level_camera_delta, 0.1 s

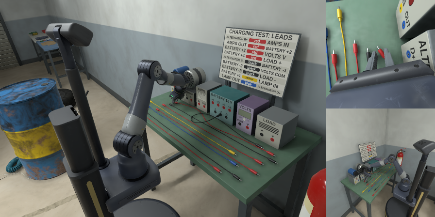R 13 698 1361, -25 84 49, 75 -15 65, 22. Base. Camera 723, -5 48 87, 100 10 0

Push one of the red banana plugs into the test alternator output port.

R501508500500500500500 B500500500
